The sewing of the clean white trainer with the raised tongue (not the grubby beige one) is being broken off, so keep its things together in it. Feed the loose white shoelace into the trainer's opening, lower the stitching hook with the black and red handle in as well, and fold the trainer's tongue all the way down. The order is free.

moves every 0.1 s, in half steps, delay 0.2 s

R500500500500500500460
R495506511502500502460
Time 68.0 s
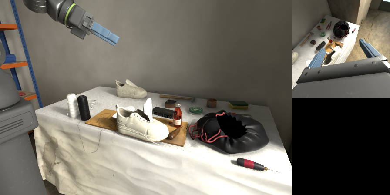C520 R478503387582555515523492403110

R489514525507500505460
R479526549512498513500
R470538572516498518460
R462548587519498522460
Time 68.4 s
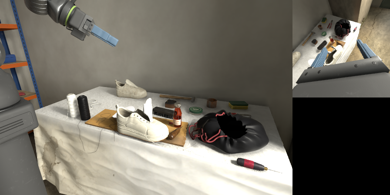C520 R475506392579558518524498403074

R458552593519498526470
R457554598517498528500
R457554598515498528500
R455556600512498531500
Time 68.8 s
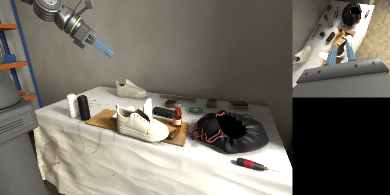C520 R467516412567569528524515404030

R457554596510500531500
R455556598510502531500
R453556598508502531500
R455556598506504532500
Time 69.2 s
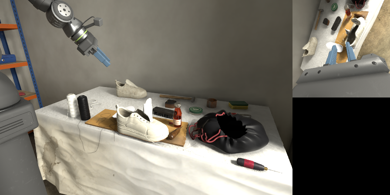C520 R458527432551580533518528406030

R455556596504506532500
R454554594501508530500
R453554596501510530500
R454552594501512530500
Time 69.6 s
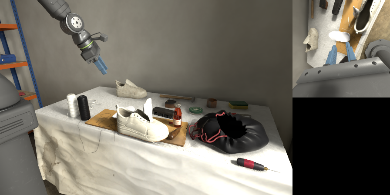C520 R448539452533588533506533406030

R456552592501512530500
R458552589501514528500
R458554591501516528500
R458552591499516528500
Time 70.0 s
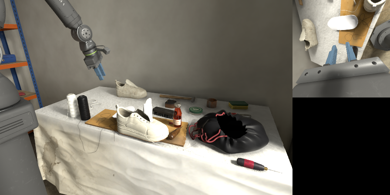C520 R439550471517594531490532406030

R458552591499516528500
R458552591501518528500
R458552591501520530500
R460550589501520530500
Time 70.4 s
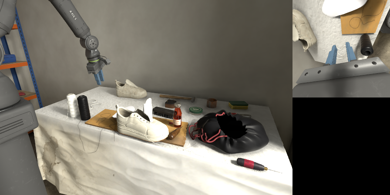C520 R429562491501596529471528408030

R460552589501518530500
R460552589501518530500
R460554593501520530500
R460552593501520530500
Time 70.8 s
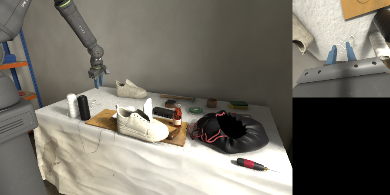C520 R420573510484594530453519414030

R462552591503520530500
R462550589503518530500
R465546585503516530500
R472540572505514526500
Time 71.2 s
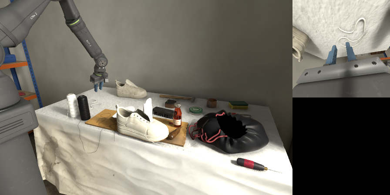C520 R411585530468588534438508422030

R481526548504510518500
R491512527503506510500
R496506515502504504500
R499504506
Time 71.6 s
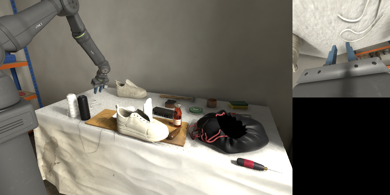C520 R406591541458582539432500427030

hold
hold
R500502502
R495510507
R485518514
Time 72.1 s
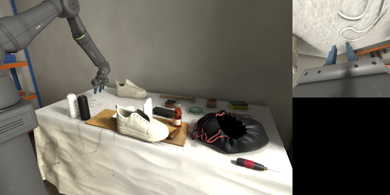C520 R406591542459582539432500427030

R477528525
R471536530
R469540532502500502500
R475540527
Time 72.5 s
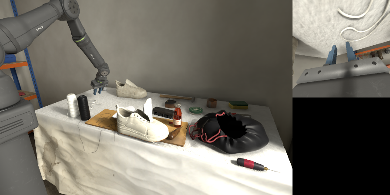C520 R402596546459582539432500427030

R482538518
R489536511
R496530504
R500522500498500500500
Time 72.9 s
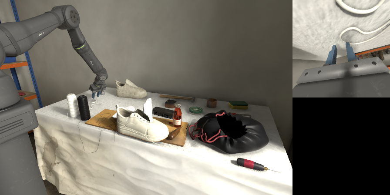C520 R398605551458581540432500427030

R500510500
R500504500
R500504500500500500470
hold
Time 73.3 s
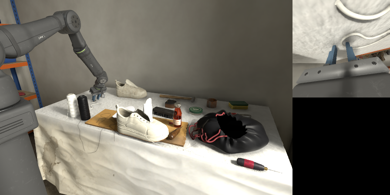C520 R397608551458582539432500427030

hold
hold
hold
hold
hold
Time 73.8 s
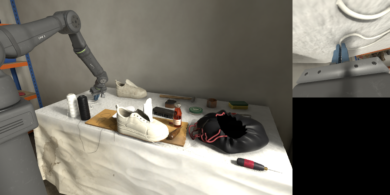C520 R398608552458582540431500427005

hold
R497496494
R497486492500496500500
R497468492500494500500
R499454488500492500500
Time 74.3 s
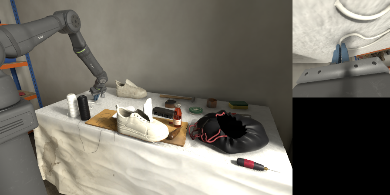C520 R397607551457582539432500426005

R498442482502490500500
R498430480502486500500
R495422474500484500500
R494414468502484500500
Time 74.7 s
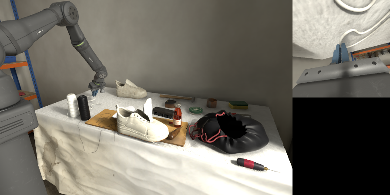C520 R397595548455581537438501422005

R494412464502484502500
R495414458502482502500
R493418455500482500500
R492424453500484500500
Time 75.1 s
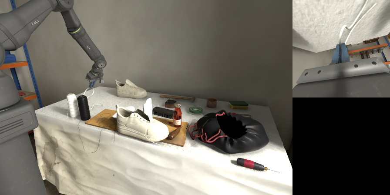C520 R396576540450581532448503414005

R494424446500484500500
R498428444500486500500
R501430441500486500500
R505432437498486502500
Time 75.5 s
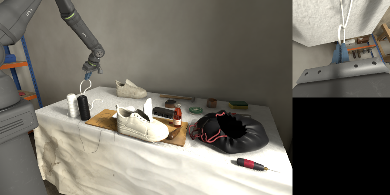C520 R394559528448581527458503409005

R511436436498488502500
R520434433500490500500
R528436430500492500500
R536440429500494500500
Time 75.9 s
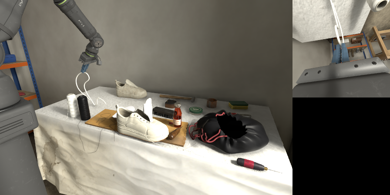C520 R397544514445580522466503406005

R542442429500496498500
R548444428500496498500
R552446428
R556448427502500498500
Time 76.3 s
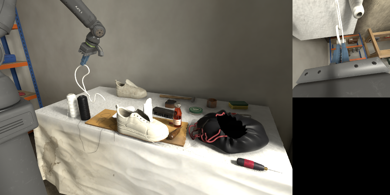C520 R406531498445581521469504405005

R558452427
R564454424500502498500
R566458426500504498500
R564464428500504498500
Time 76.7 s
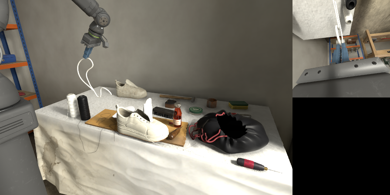C520 R419520482446581522469505405005

R568470426498504498500
R572476425498506498500
R572482427496506500500
R574486429496506500500
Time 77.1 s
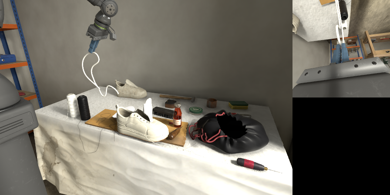C520 R433513465448582524465506406005

R576490429496508500500
R575494433496506500500
R566498440496506502500
R557500449496504502500
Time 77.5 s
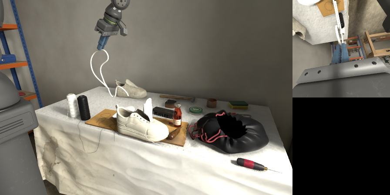C520 R450511450449582525460503408005

R548500458496504500500
R535500470
R524500479498502500500
R515502488
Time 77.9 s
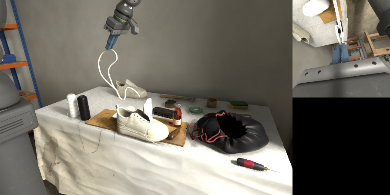C520 R460510440449582525458501409005

hold
R502500500
hold
hold
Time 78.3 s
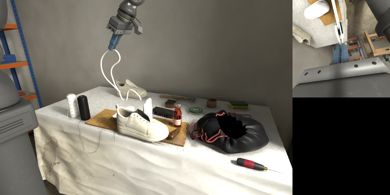C520 R462511439448582524457500410005

hold
hold
hold
hold
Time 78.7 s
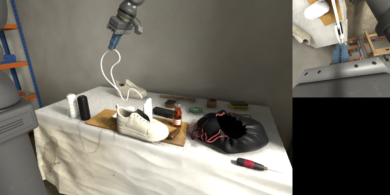C520 R462511439448582524457500410005

hold
hold
hold
hold
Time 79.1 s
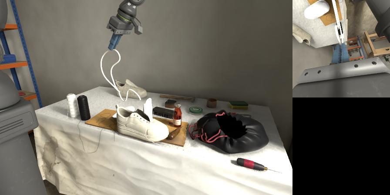C520 R462511439448582524457500410005

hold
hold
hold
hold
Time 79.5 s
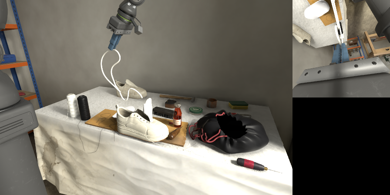C520 R462511439448582524457500410005

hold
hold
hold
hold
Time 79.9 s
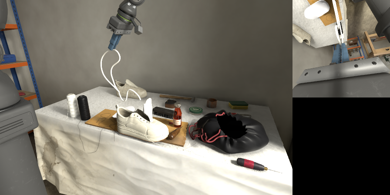C520 R462511439448582524457500410005

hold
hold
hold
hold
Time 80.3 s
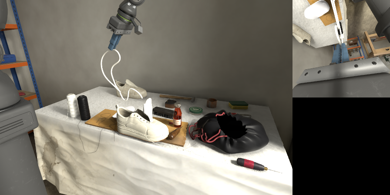C520 R462511439448582524457500410005

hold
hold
R502518498500498500500
R502536498500496502500
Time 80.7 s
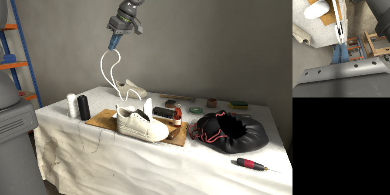C520 R462511439448582524457500410005

R506548495500496502500
R509552493
R517554492502498500500
R523552489502498502500
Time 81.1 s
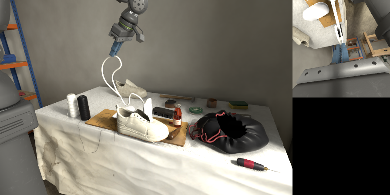C520 R463520438447582523459500409005

R527550487
R528548485
R534544484500500502500
R538542481
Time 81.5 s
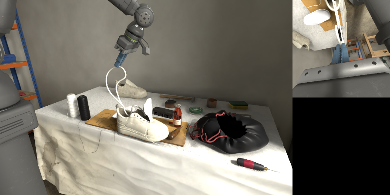C520 R469531435446581524460500408005

R538540481
R538540483500500500500
R536542484
R534546484
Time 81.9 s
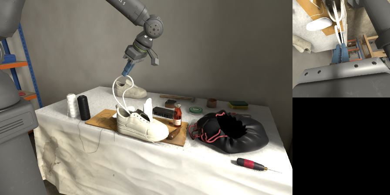C520 R477540431445580524460500408005

R529550487500502496500
R525552489497502494500
R517556492495502491500
R509560495494502487500
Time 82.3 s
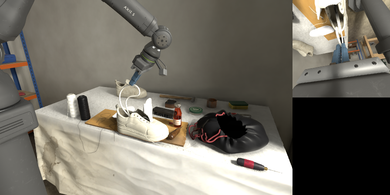C520 R484551428446581524459500409005

R502560500492502481500
R496558502489502475500
R492556503486502469500
R489554505484502468500
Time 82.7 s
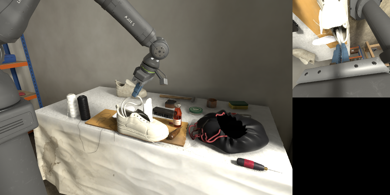C520 R484564428458589519458500409005

R487552508482500468500
R487550506480500468500
R487546506482500466500
R485548508484500466500
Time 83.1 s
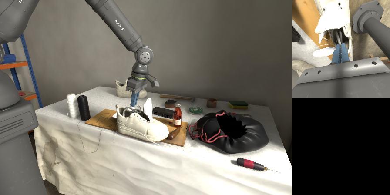C520 R482576429481598507457498410005

R489550505486500469500
R492556503487500471500
R498554500489500477500
R498552502492500483500
